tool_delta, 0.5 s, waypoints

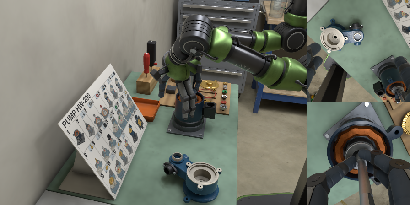R 153 590 1053, 3 100 3, 70 -4 72, 3, tips 0 -10 144, 12 8 146, -12 12 147. L 67 460 756, 0 100 0, -55 0 84, 116, tips 0 67 146, 12 -66 147, -12 -66 147. Base. Camera 740, 1 52 85, 100 -2 0

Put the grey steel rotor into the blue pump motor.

R500499522500500500498t500499500i500501500m500501500 L499500500500500500501t500500500i500500500m500500500 B500500500
